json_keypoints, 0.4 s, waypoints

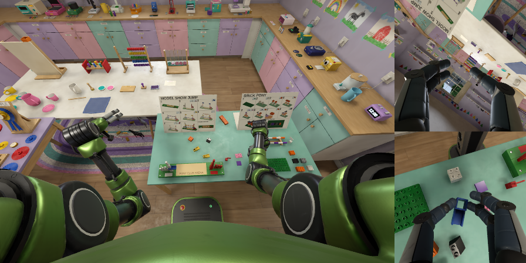R 415 -405 829, -47 31 -83, 31 93 18, 19, tips 0 -15 145, 12 26 146, -12 18 148. L 544 397 1164, 87 -21 -44, -8 83 -55, 36, tips 0 27 146, 12 -26 147, -12 -26 146. Base. Head -2 58. Camera 104 -4 1694, 53 -2 -85, -4 -100 0
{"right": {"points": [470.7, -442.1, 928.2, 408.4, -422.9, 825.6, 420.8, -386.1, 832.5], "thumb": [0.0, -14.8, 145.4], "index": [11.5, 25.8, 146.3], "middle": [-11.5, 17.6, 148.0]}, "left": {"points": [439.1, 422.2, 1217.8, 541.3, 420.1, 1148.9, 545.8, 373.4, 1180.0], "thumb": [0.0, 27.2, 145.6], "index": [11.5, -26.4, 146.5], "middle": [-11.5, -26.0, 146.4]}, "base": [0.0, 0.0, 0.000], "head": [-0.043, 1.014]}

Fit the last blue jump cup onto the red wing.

{"right": {"points": [420.0, -384.1, 1058.0, 406.9, -381.7, 938.1, 407.6, -357.4, 941.0], "thumb": [0.0, -8.2, 142.9], "index": [11.5, 25.9, 146.2], "middle": [-11.5, 6.6, 144.4]}, "left": {"points": [438.2, 423.2, 1218.0, 540.3, 421.0, 1148.9, 544.8, 374.1, 1180.2], "thumb": [0.0, 26.9, 145.5], "index": [11.5, -26.5, 146.4], "middle": [-11.5, -25.9, 146.3]}, "base": [-0.1, -0.2, 0.000], "head": [-0.046, 1.014]}
